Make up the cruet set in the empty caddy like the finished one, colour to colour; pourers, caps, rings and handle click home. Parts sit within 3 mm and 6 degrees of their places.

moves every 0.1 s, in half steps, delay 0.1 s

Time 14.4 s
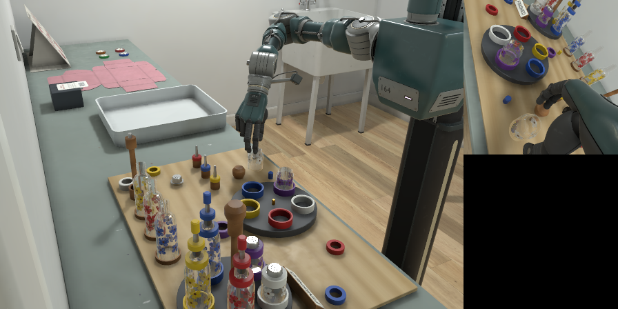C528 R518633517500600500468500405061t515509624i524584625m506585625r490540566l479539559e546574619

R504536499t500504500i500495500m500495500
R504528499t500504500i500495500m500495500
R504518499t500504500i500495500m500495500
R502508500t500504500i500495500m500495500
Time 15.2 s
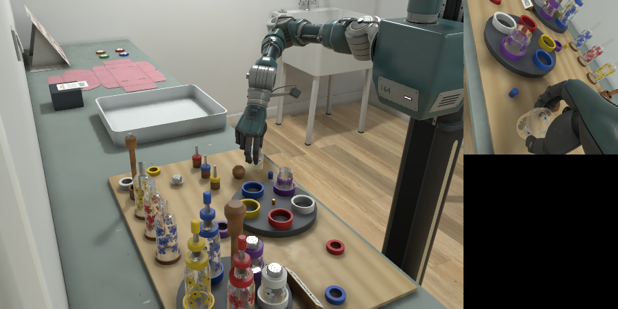C528 R518642517500600500468500405040t515518624i524573626m506573626r490540566l479539559e545576618

Rt501506499i499498499m500498499
Rt501513498i499496499m500495498r500500497l500500498
Rt502520496i499494498m500493497
R504490497t501518497r500500497l501500497
R504470497i499490498m500491497r500500497l501501497
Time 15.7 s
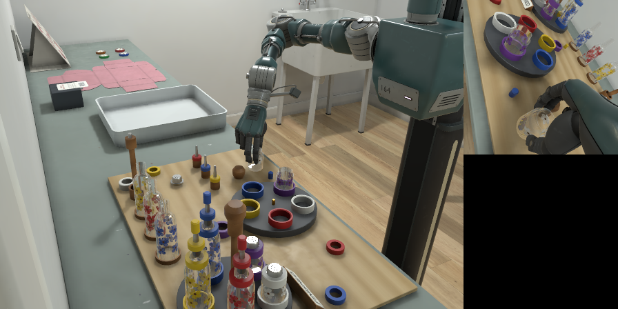C528 R518642517500600500468500405038t515519624i524572625m506572625r490540564l479539558e545576618

R505448491500498502500t501517497r500500497
R511430480500494502500r500500497l500500498
R520424462502494500500i499491498m500491498r500500497l500500498e474492480
R528426440502494500500
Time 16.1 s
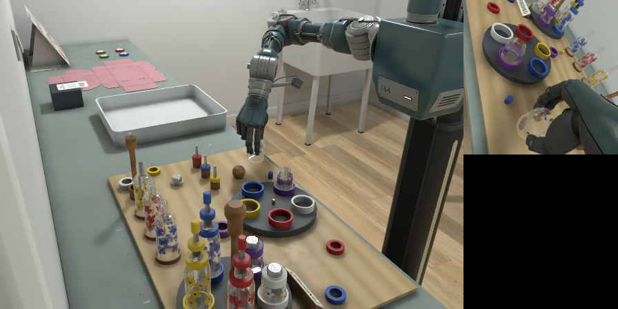C528 R518633515499600500470500405037t515519624i524571625m506572625r490540561l479540555e544575618

R537436422500494500500r500501497l500501498
R543452411500494500500
R546466405500494500500
R548478400500494500500r499501499l500501499
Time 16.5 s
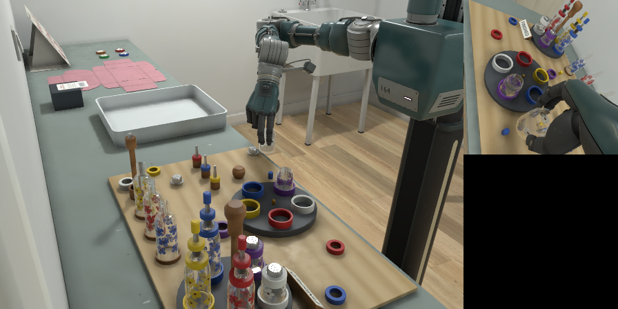C528 R524620503500600500474500404037t515519624i524571625m506572625r490540558l479540553e532576606

R548486400498494500500
R549492400500494500500e446512388
R550502402500494500500r500501499l500501499e457512384
R547522407500494500500e471522391
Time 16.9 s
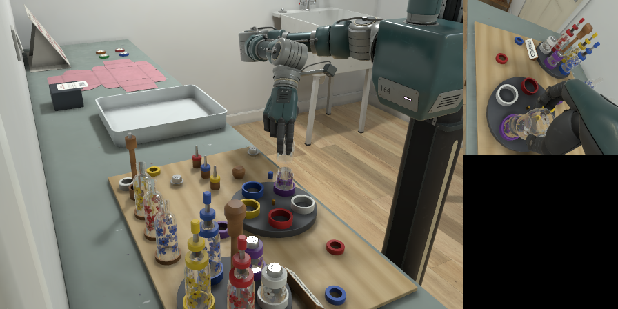C528 R534616482500600500478500402037t515519624i524571625m506571625r490541557l478541552e518580582

R541542422498494500500e486532411
R529554446498494500500
R517556471
R508548488500496500500
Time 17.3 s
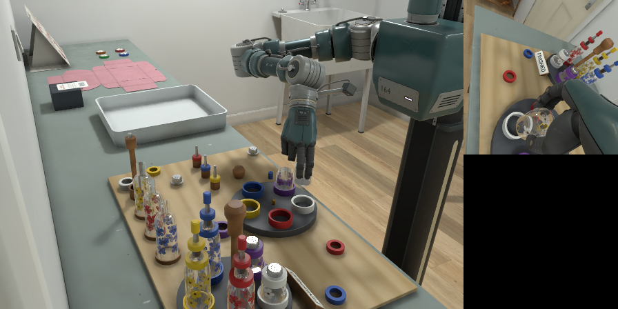C528 R543624462500600500483500401037t515519624i524571625m506571625r490542556l478542551e514586562

R505532495
R502516500
hold
R502498500
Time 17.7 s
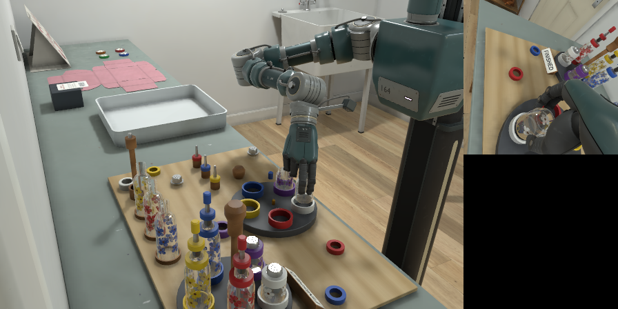C528 R544631461500600500485500401037t515519624i524571625m506571625r490542556l478542551e515591561

hold
R502500498
R500502498
R500506498
R500508498
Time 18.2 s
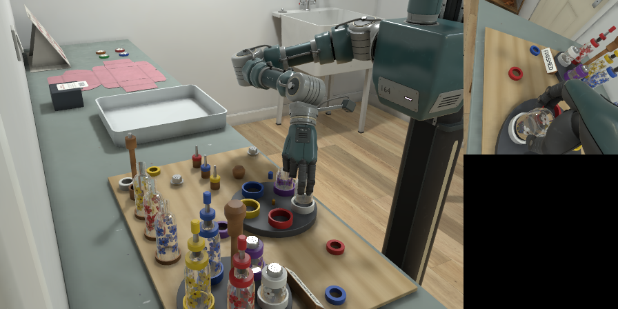C528 R544632461500600500485500401037t515519624i524571625m506571625r490542556l478542551e515591561

R502510498
R502512500
R504512499
R502510500
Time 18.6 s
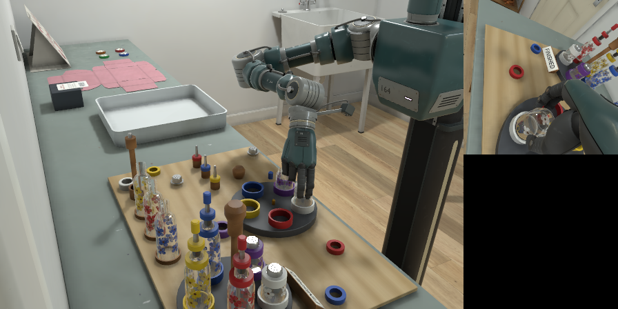C528 R544634461500600500485500401037t515519624i524571625m506571625r490542556l478542551e515592562

R502510500
R502512500
R504512499
R504510499
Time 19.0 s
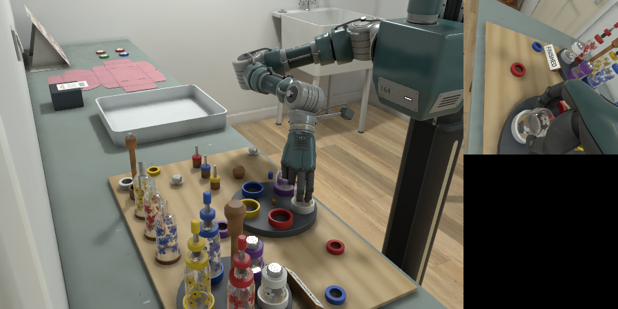C528 R544637461500600500485500401037t515519624i524571625m506571625r490542556l478542551e516593562

R502510500
R502512500
R502500500
R502498500
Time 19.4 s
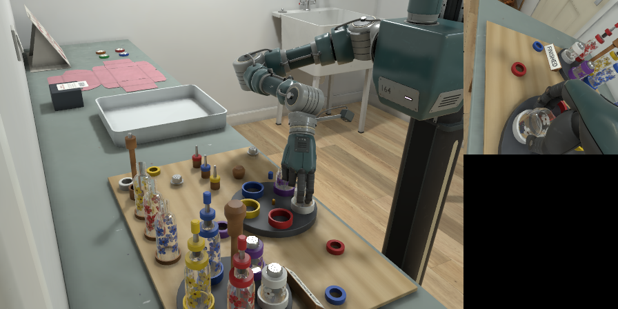C528 R544637461500600500485500401037t515519624i524571625m506571625r490542556l478542551e516594562

hold
hold
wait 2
R502498500t500515497i499494499m500494498r500501500
Rt500506499i500498499m500498499
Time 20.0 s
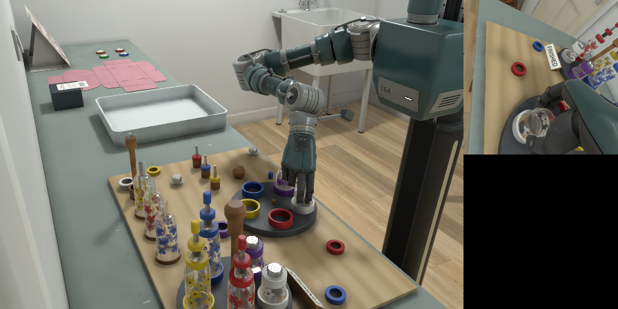C528 R544637461500600500484500401037t515519624i524571625m506571625r490542556l478542551e516594562

Rt500499500i500501500m500501500r500499500
Ri500501500m500501500r500499500
Rt500498500i500502500m500501500
Rt500498500i500502500m500502500
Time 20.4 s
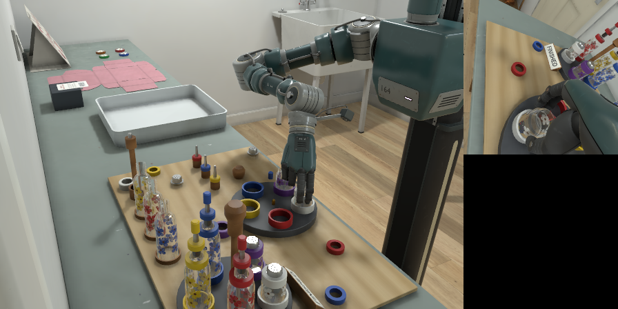C528 R544637461500600500484500401041t515517624i525572625m506573625r490542556l478542551e516594562

Rt500495500i500505500m500506500r500500501l500500501
Ri499506500m500506500r500500503l500498504
Rt500498500r500499503l501497504
Rr500499507l500499503
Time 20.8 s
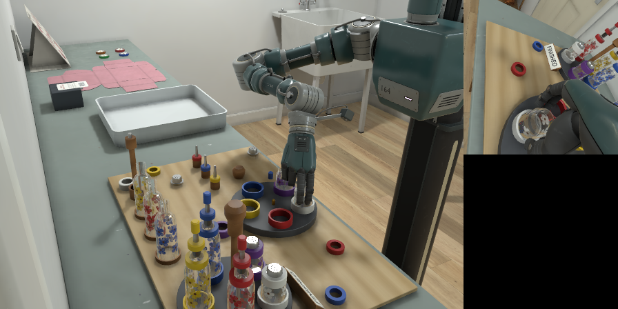C528 R544637461500600500484500401049t515514624i525577625m506578625r490542557l478542552e516594562

R502494500t500504500i500499500m500499500r500499507l501499506
R502476500t501508499i500496500m500496499r500500505l501500504
R502454500t500502500i500500501m500499500r500500503l501499504
R500436502i500500501
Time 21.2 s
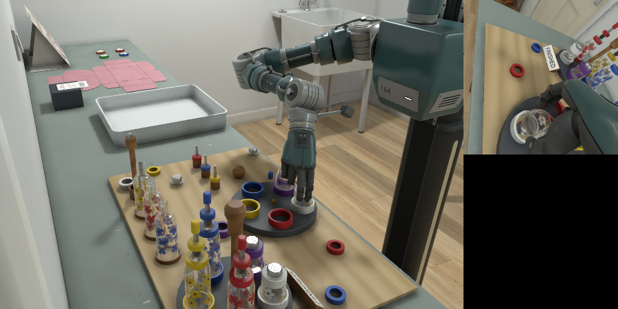C528 R543634461500600500484500401044t515518624i524577625m506577625r490540565l479539559e516593562

R497428515500500502500i500501500
R488438545
R479458575
R471482592
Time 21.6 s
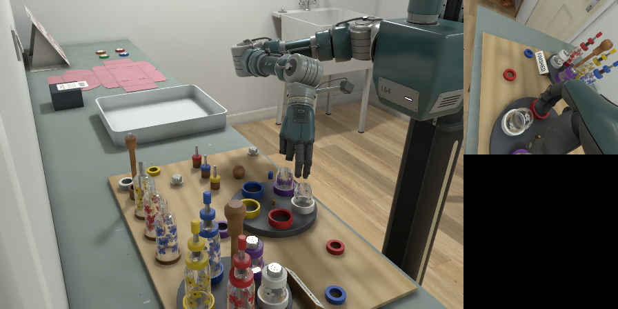C528 R542621465499600500485500401047t515516624i524578625m506578625r490540566l479539560e514585565

R470500595
R470514595e550480621
R470518595
R472522594
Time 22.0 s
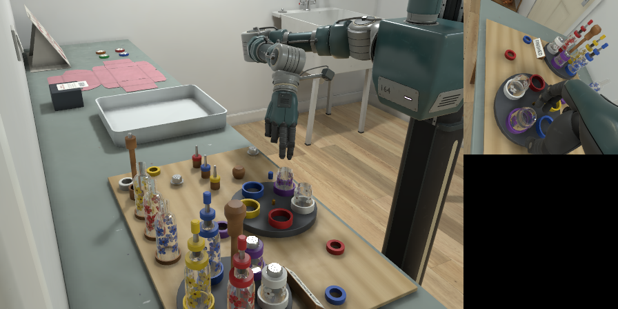C528 R534621488499600500485500401047t515516624i524578625m506578625r490540566l479539560e522581590

R471524592
R470526593
R470526593
R470524593
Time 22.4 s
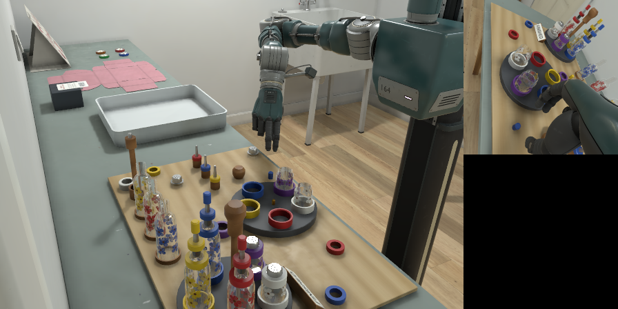C528 R527626508499600500485500401047t515516624i524578625m506578625r490540566l479539560e537576612

R470526593
R470530593
R472532586500500500500
R478534573
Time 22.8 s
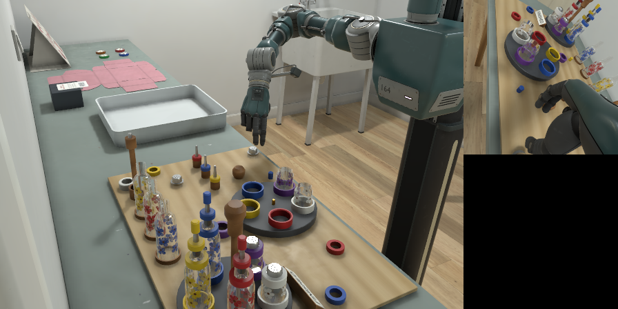C528 R520632528499600500485500401047t515516624i524578625m506578625r490540566l479539560e554569625

R483536556
R491534532
R497526517
R501514504
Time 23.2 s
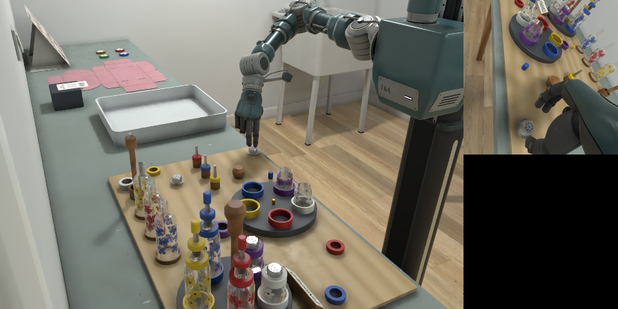C528 R517640539500600500485500401047t515516624i524578625m506578625r490540566l479539560e560565628

R502504500
hold
hold
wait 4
R504516497t500504500i500496500m500496500
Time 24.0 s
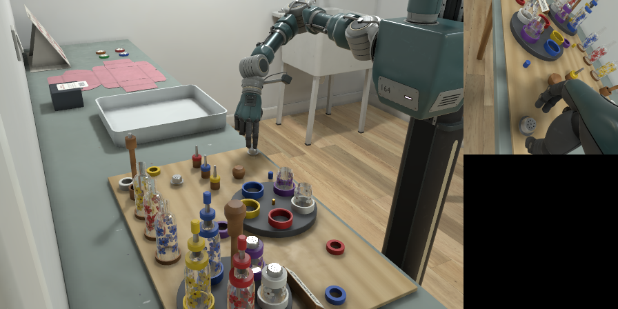C528 R517641539499600500485500401047t515516624i524578625m506578625r490540566l479539560e560565628

R504532497t500505500i500495500m500495500
R502532498t500505500i500495500m500495500
R502522498t500505500i500495500m500495500
R504512497t500504500i500495500m500495500
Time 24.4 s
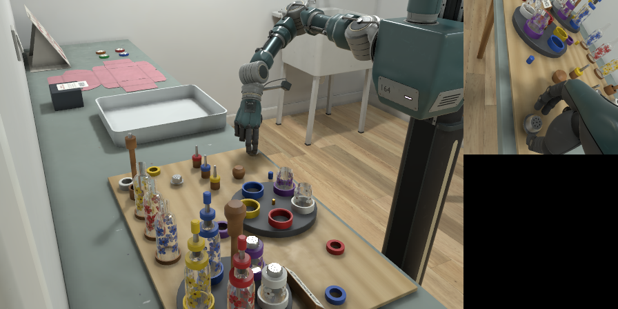C528 R517646539500600500485500401038t515520624i524573625m506573625r490540566l479539560e558566627

Rt500504500i500495500m500495500
R502500500t500504500i500495500m500495500
Rt500505500i500495500m500495500
Rt500505500i500495500m500495500
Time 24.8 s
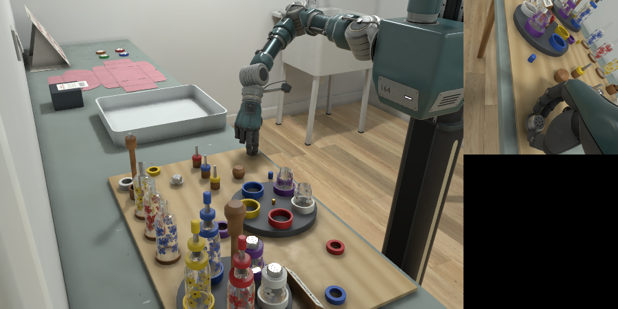C528 R517648539500600500485500401027t515525625i524567625m506567625r490540566l479539560e558567627

Rt500505500i500495500m500495500
Rt500500499i500495500m500500499
Rt500504499i500499500m500498499
Rt501510498i499497499m500495498r500500498l500500498
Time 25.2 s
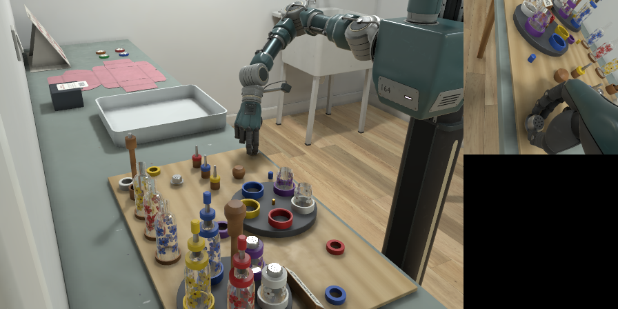C528 R517648539500600500485500401023t515526625i524562626m506565626r490540566l479539560e558567627

Rt501515496i499496498m500493498r500500497
R504496497t501512497m500494498l501500497
R505480493m500493497r500500497l501501497
R506462487i499494498r500500497
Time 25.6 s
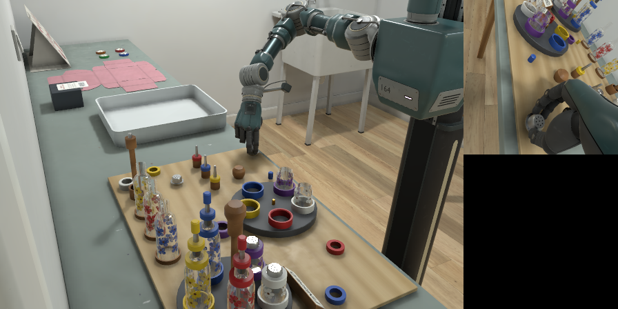C528 R517647539500600500485500401020t515529624i524564625m507564625r490540563l479539557e558567627

R513450467m499495498l500500498
R521446444r500500497l500500498
R527450422
R531456411r500500497l500501498
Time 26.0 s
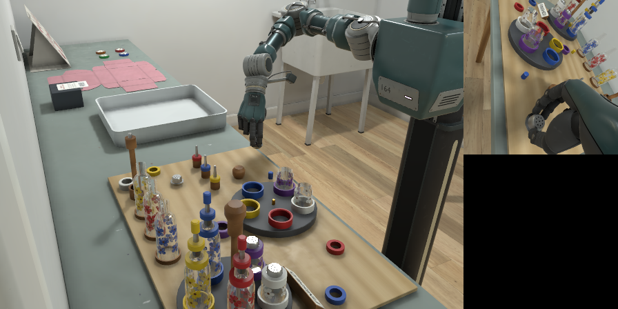C528 R519638532499600500485500401020t515528624i524563625m506564625r490540561l479539555e557567626

R534462405
R536466402e428532446
R537470400r499501498l500501498
R537470400
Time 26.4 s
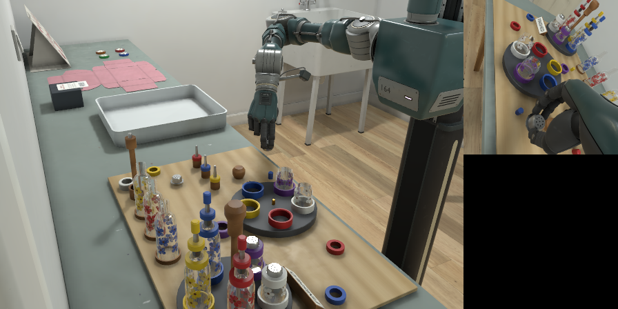C528 R526629510499600500485500401020t515529624i524563625m506564625r491540558l479540553e543574617

R537472400
R537474400r500502499l500501499
R536474402e435518394
R535474400e442512386
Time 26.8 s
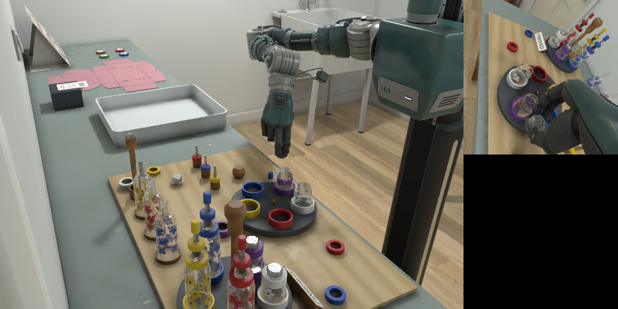C528 R533624492500600500485500401020t515529624i524563625m506564625r490541556l478541551e526581597

R535480400e451510383
R538490402e463510383
R532504417
R525518435
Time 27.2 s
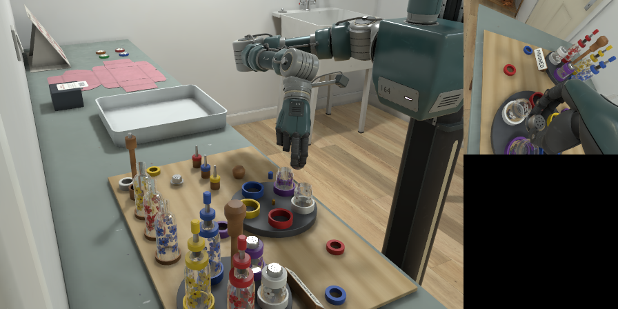C528 R540620471500600500484500401020t515529624i524563625m506564625r490543556l478542551e515583572

R515528461
R509530482
R505520495
hold
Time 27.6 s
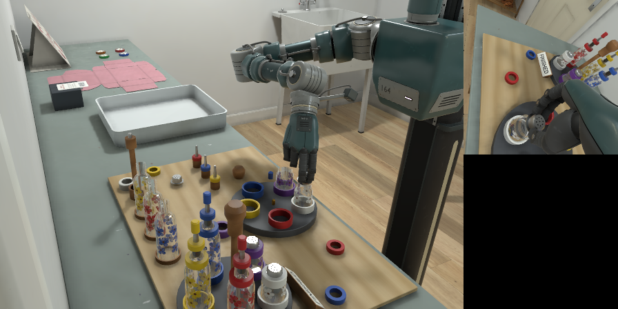C528 R544625461500600500484500401020t515529624i524563625m506564625r490543556l478542551e514588561

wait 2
R502500498
R502504498
R502508498
R502510500
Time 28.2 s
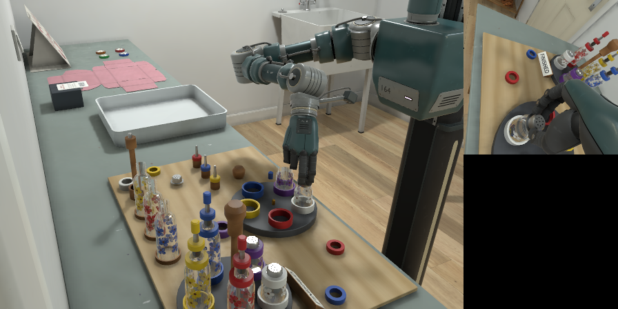C528 R544626461500600500484500401020t515529624i524563625m506564625r490543556l478542551e514589561

R502510500
R502510500
R502510500
R502512500
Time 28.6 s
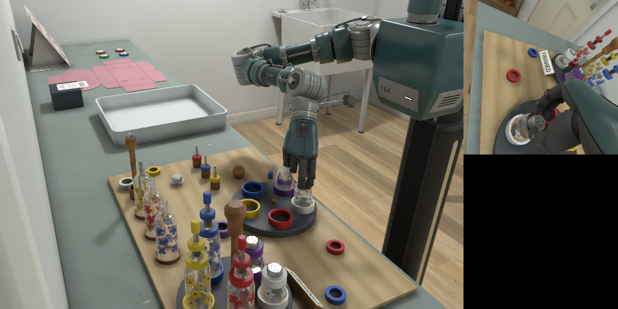C528 R544628461500600500484500401020t515529624i524563625m506564625r490543556l478542551e515590561

R504514499
R502498500t500514497i499493499m501495499
hold
hold
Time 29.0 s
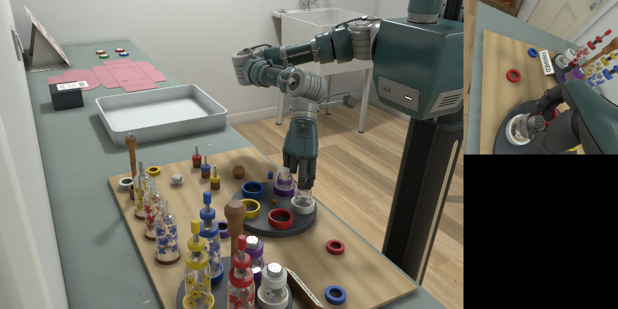C528 R544628461500600500484500401020t515529624i524563625m506564625r490543556l478542551e515590561

Ri498493498m500494498
hold
hold
Rt501509498i499496499m500496499
R504498499t501504499i500498499m500498499
